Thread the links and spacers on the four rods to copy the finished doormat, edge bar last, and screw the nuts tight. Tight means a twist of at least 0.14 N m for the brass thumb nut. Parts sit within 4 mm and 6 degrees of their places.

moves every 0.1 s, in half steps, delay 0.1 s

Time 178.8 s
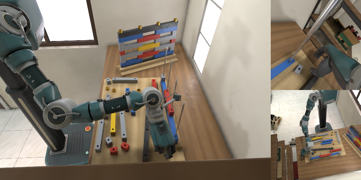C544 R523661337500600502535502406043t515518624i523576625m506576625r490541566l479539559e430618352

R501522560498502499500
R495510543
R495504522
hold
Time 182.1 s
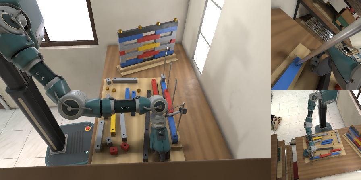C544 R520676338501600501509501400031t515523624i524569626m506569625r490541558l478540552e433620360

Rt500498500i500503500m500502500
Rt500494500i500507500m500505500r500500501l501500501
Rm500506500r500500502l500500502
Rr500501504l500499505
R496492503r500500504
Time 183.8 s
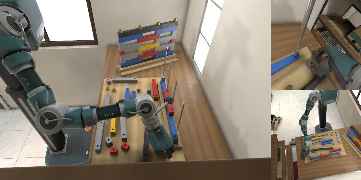C544 R521664339508599514557508418032t515523624i524571625m506571625r490540566l478539560e418620342

R498494499509462491500
R498494499509462491500
R496494498509462491500
R498496499509462491500
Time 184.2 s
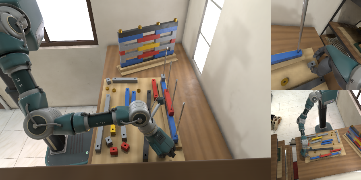C544 R521664338508597522578508438033t515523624i524571625m506571625r490540566l478539560e413617336

R498496499509462491500
R498496499509462491500
R498496499508462493500
R498498499508460493500
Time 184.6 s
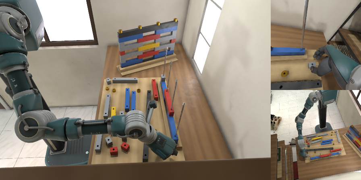C544 R521663338506595530592506462033t515523624i524571625m506571625r490540566l478539560e411615332

R500498500509460491500
R498498499509462491500
R497496501508462493500
R497500501508464493500
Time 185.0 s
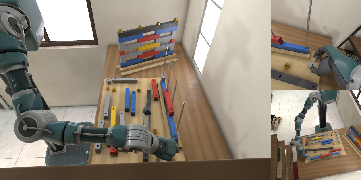C544 R521663338502593537599503489033t515523624i524571625m506571625r490540566l478539560e414613332

R499508502508470493500
R498516504505478496500
R498510504501488498500
hold
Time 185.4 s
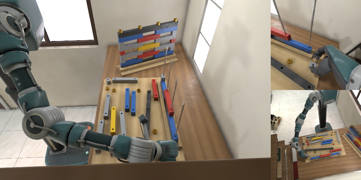C544 R521665338498591541600499508033t515523624i524571625m506571625r490540566l478539560e419613335

hold
R495498502500500500500
hold
R497502501
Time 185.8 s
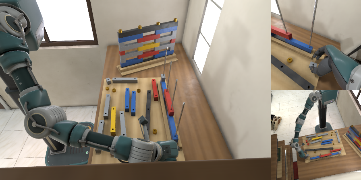C544 R521665338497591541600499509033t515523624i524571625m506571625r490540566l478539560e419613335

R499514502500498500500
R498528504
R497538505500498500500
R496540503t500503500i500497500m500497500
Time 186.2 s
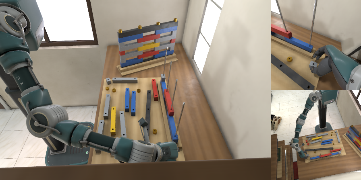C544 R521669338497591541600499510033t515523624i524571625m506571625r490540566l478539560e421614338

R496532503t500504500i500495500m500496500
R496520503500500500500t500504500i500495500m500496500
R497506501t500504500i500495500m500496500
Rt500503500i500495500m500496500
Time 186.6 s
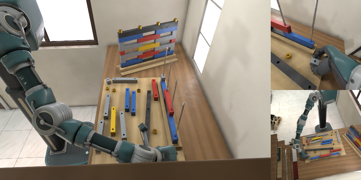C544 R521676338496591542599499510024t515527624i524566625m506566625r490540566l478539560e423615340

R496498503t500503500i500495500m500496500
Rt500499500i500499500m500496500
Rt500501500i500498500m500499500
Rt500508499i499496499m500498499r500500499l500500499
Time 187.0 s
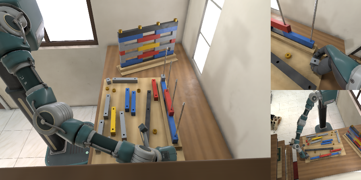C544 R521676338497591542599499510020t515527624i524563626m506563625r490540566l478539560e423615340

R496494503t501515496i499493498m500496498r500500497l501500497
R496476503t501518495i499491497m500493497
R496452503r500500497l501501497
R495426504t502517495i498489497m499491497r500500497l501501497
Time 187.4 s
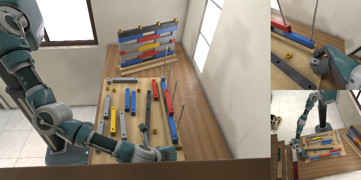C544 R521673338496591542599499510017t515530624i524562626m507563625r490540563l479539557e421614338

R493408508i498490497
R494392515500502500500r500500497l500500498
R497386521500504500500
R498384524500504500500r500501497l500500498e492464468
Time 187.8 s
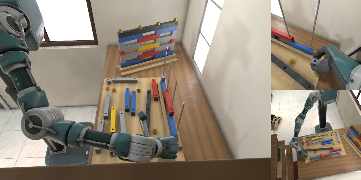C544 R520654340497591541600499509017t515530624i524561626m506562625r490540560l479540554e416610331

R497384526
R497382526502504501500
R497384526r500501499l500501499
R498384524500504500500
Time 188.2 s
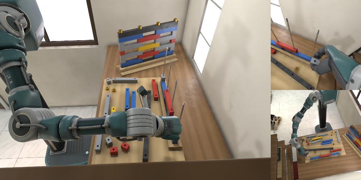C544 R520630345498591541600500506017t515530624i524561626m506562625r490541557l479540552e416602326

R501384523
R512386525500504500500r499501499l500501499
R526398523
R551436519
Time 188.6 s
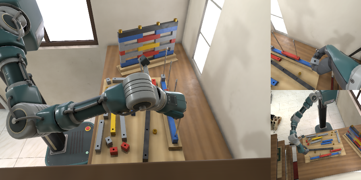C544 R522607349499591541600499504017t515530624i524561626m506562625r490542556l478542551e424594326

R566474513
R557502509
R534512505
R511510501
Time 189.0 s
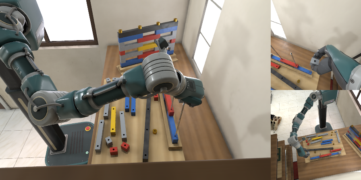C544 R534602352498591541600500504017t515530624i524561626m506562625r490542556l478542551e435591334

R499504502
hold
hold
hold
